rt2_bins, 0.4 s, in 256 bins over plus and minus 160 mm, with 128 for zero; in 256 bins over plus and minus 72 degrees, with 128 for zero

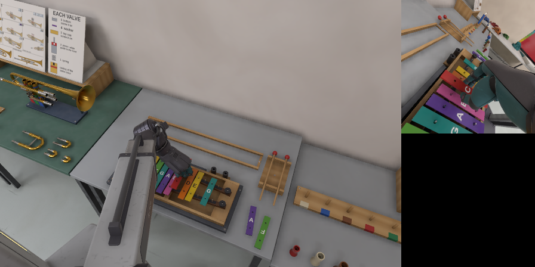R 467 269 87, 1 1 -100, 33 -94 -1, 18, tips 14 31 122, 23 64 123, 7 64 123, -8 28 65, -16 31 56. Base. Camera 85 -176 1000, 48 44 -76, 68 -73 1

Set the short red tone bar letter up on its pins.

0 120 123 126 128 128 128 247 128 128 128 128 128 128 128 128 128 128 128 128 128 128 128 128 128 128
